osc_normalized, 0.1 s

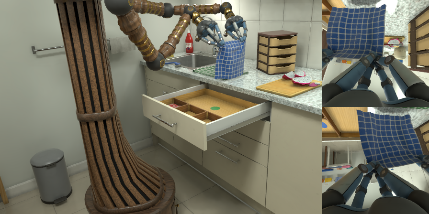R 645 71 1150, 49 -57 -66, 78 -4 62, 0, tips 0 -8 182, 7 2 182, -5 10 183, -15 0 181. L 812 147 1149, 12 -75 -66, 47 62 -62, 0, tips 0 6 179, 12 6 184, 5 -10 183, -8 -8 180. Base. Camera 101 -1552 1413, 9 93 -35, 99 -13 -8

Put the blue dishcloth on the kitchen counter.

[0.012, -0.013, -0.013, 0.012, -0.005, 0.002, 1.00, 0.000, 0.000, 0.000, 0.000, 0.000, 0.000, 0.000, 0.000, 0.000, 0.000, 0.000, 0.000, 0.014, -0.018, -0.005, 0.008, 0.010, -0.001, 1.00, 0.000, 0.000, 0.000, 0.000, 0.000, 0.000, 0.000, 0.000, 0.000, 0.000, 0.000, 0.000, 0.000, 0.000, 0.000]
